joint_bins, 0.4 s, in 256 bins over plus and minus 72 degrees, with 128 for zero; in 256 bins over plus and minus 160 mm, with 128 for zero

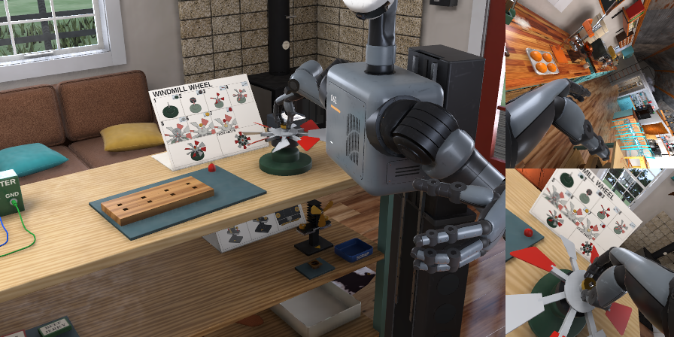R joints -46 15 68 129 42 -80 20, 72 -667 158, 1 0 -100, 40 -92 0, 22, tips 16 29 123, 25 65 124, 6 68 124, -13 42 57. L joints -44 17 83 124 -70 65 -117, 235 530 408, 89 -45 -1, -42 -84 34, 96, tips 17 13 122, 29 -106 124, 6 -107 125, -18 -107 121. Torso joints 679. Base. Camera 624 1163 772, -21 -90 -38, -97 24 -3

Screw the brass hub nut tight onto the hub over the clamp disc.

146 135 114 124 77 90 195 18 128 124 130 128 130 128 128 131 129 128 128 128 128 128 128 128 128 128 128 255 128 128 128 128 128 128 128 128 128 128 128 128 128 128 128 128
